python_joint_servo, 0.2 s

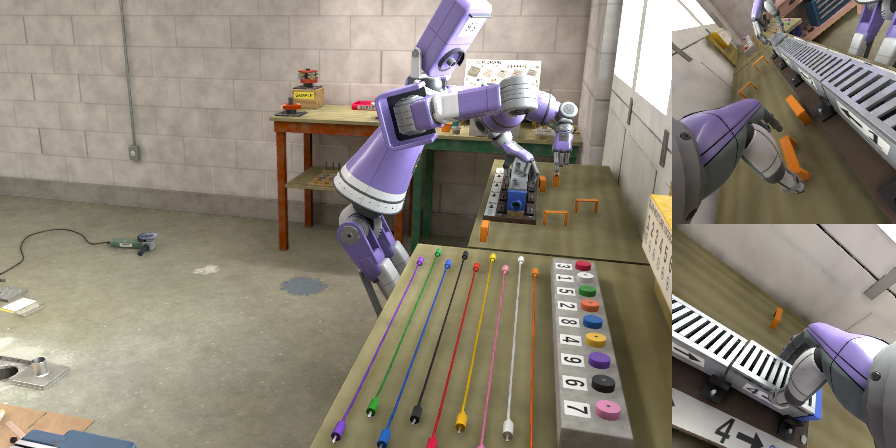R joints 130 18 -111 136 56 -86 123, 371 7 989, 0 1 -100, 100 0 0, 47, tips 15 15 124, 23 77 125, 7 77 125, -10 42 56. L joints 111 61 -102 54 134 -84 -104, 497 412 946, 0 1 -100, 1 100 1, 58, tips 15 3 125, 15 -96 125, 6 -44 74, -10 -40 66. Torso joints 450. Base. Camera 400 -2085 1499, -28 91 -31, 96 29 0
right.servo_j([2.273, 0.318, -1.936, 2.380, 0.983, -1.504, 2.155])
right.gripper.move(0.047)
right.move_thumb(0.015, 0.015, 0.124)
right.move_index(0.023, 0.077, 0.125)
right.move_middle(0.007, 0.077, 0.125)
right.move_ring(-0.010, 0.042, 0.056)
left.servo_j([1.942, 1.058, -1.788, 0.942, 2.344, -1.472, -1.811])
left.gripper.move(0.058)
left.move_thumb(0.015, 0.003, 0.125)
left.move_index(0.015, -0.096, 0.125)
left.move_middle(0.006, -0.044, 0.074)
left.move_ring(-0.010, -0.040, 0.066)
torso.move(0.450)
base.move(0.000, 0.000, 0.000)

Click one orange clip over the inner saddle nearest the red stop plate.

right.servo_j([2.250, 0.310, -1.960, 2.375, 0.947, -1.502, 2.168])
right.gripper.move(0.033)
right.move_thumb(0.018, 0.050, 0.114)
right.move_index(0.022, 0.058, 0.121)
right.move_middle(0.006, 0.059, 0.119)
right.move_ring(-0.010, 0.041, 0.057)
left.servo_j([1.935, 1.039, -1.840, 0.915, 2.384, -1.450, -1.850])
left.gripper.move(0.046)
left.move_thumb(0.015, -0.001, 0.125)
left.move_index(0.015, -0.091, 0.125)
left.move_middle(0.007, -0.044, 0.074)
left.move_ring(-0.010, -0.040, 0.067)
